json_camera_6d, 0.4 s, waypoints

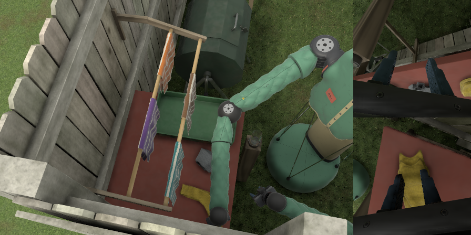R 210 537 1696, 9 42 91, -93 36 -8, 28. L 417 391 1729, -21 1 98, -82 55 -18, 49. Base. Camera 1820, -8 -41 -91
{"right": {"position": [0.210, 0.537, 1.696], "rotation": [0.356, 0.836, -0.419, -0.931, 0.358, -0.076], "gripper": 0.028}, "left": {"position": [0.417, 0.391, 1.729], "rotation": [0.538, 0.836, 0.110, -0.817, 0.549, -0.177], "gripper": 0.049}, "base": [0.000, 0.000, 0.000]}

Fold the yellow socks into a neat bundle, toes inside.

{"right": {"position": [0.211, 0.551, 1.717], "rotation": [0.330, 0.834, -0.442, -0.940, 0.335, -0.070], "gripper": 0.028}, "left": {"position": [0.417, 0.391, 1.729], "rotation": [0.538, 0.836, 0.111, -0.817, 0.549, -0.177], "gripper": 0.049}, "base": [0.000, 0.000, 0.000]}
